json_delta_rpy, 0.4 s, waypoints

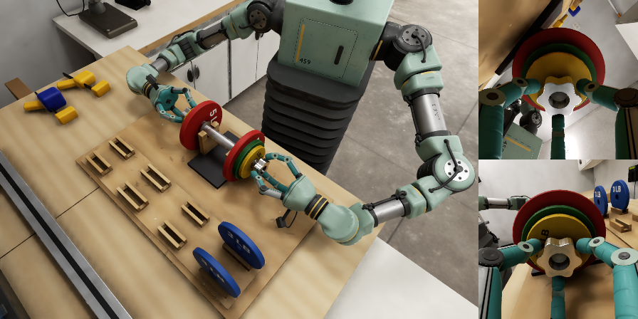R 417 -295 104, 26 97 0, 68 -18 -71, 51, tips 0 -33 147, 29 17 147, -29 17 147. L 492 -11 104, -26 -96 0, 93 -25 25, 52, tips 0 34 147, 30 -17 147, -29 -17 146. Base. Camera 910 119 738, -53 -26 -81, -45 89 1

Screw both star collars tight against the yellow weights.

{"right": {"position": {"x": 0.7, "y": 1.4, "z": 0.8}, "rotation": {"roll": 6.3, "pitch": 22.5, "yaw": 1.3}, "grip": 0.23, "thumb": {"thumb_x": 0.0, "thumb_y": 16.4, "thumb_z": -5.7}, "index": {"index_x": -20.5, "index_y": -12.2, "index_z": -8.8}, "middle": {"middle_x": 20.5, "middle_y": -12.2, "middle_z": -8.7}}, "left": {"position": {"x": -1.7, "y": -1.1, "z": 0.4}, "rotation": {"roll": -6.6, "pitch": -22.4, "yaw": 1.3}, "grip": 0.23, "thumb": {"thumb_x": 0.0, "thumb_y": -11.7, "thumb_z": -3.0}, "index": {"index_x": -13.5, "index_y": 8.1, "index_z": -3.8}, "middle": {"middle_x": 12.6, "middle_y": 7.9, "middle_z": -3.9}}}
